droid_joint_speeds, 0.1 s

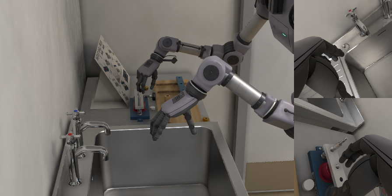R joints 19 23 86 48 -72 -49, 572 -360 113, 14 -5 -99, 71 71 7, 52, tips 15 13 124, 24 80 125, 5 81 125, -11 40 66, -27 38 59. L joints 17 41 115 38 -89 16, 520 425 293, 0 0 -100, -100 0 0, 96, tips 15 12 123, 26 -105 124, 5 -106 125, -16 -106 122, -40 -102 103. Torso joints 588. Base. Camera 634 1608 923, -3 -92 -40, -100 4 -3

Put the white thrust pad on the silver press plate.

[0.02, 0.11, -0.05, 0.39, -0.22, -0.68, 0.46, 0.000, 0.000, 0.000, 0.000, 0.000, 0.000, 0.000, 0.000, 0.000, 0.000, 0.000, 0.000, 0.000, 0.000, 0.000, -0.01, 0.01, 0.01, 0.01, 0.00, 0.01, 0.00, 0.000, 0.000, 0.000, 0.000, 0.000, 0.000, 0.000, 0.000, 0.000, 0.000, 0.000, 0.000, 0.000, 0.000, 0.000, 0.000, 0.000, 0.000, 0.00]
